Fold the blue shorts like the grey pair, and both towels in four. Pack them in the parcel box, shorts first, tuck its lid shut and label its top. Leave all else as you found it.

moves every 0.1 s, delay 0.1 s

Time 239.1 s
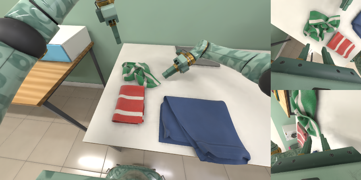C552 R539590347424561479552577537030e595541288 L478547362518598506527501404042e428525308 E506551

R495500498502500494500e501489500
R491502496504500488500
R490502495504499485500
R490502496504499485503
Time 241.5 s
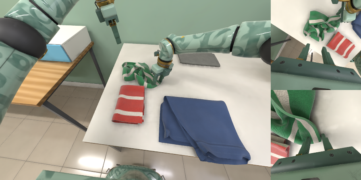C552 R530601343493600495587509549038e577520293 L478547362518598506527501404042e428525308 E506551

hold
hold
R499502499500500501495
R498502499500500501490
R498502498499500501500
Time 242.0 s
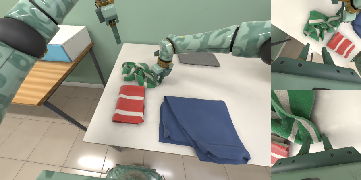C552 R530601343492600495587509549033e577520293 L478547362518598506527501404042e428525308 E506551

R498502498499500502497
R497502498499500502500
R497502498499500502496
R496502497
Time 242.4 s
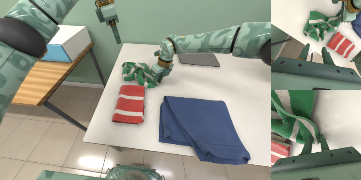C552 R530601343490599495586511549026e578520293 L478547362518598506527501404042e428525308 E506551

R497502497499500502495
R497502497
R497502498499500502494
R496502497498499503500
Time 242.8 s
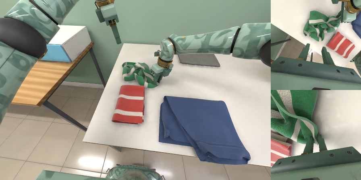C552 R529601342488599494586514549017e578521293 L478547362518598506527501404042e428525308 E506551

R497502498498499503496
R497502497498500503500
R497501497498500503500
R497501497498500502500
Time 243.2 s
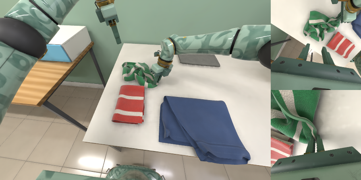C552 R528601342484598491585518549007e579522293 L478547362518598506527501404042e428525308 E506551

R498501498498500502500
R498501498499500502500
hold
hold
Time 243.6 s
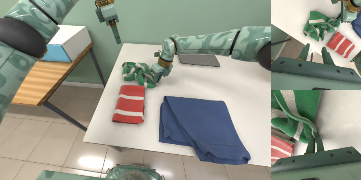C552 R527600341481598489585522548007e580523293 L478547362518598506527501404042e428525308 E506551

R499495499
R499489499
R500486499
R501485499
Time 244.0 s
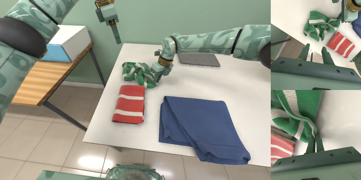C552 R527598341481598489585522548006e580522293 L478547362518598506527501404042e428525308 E506551

R501485499
R501485499e500489497
R501485499e499490498
R501485499e501490496 L500499499
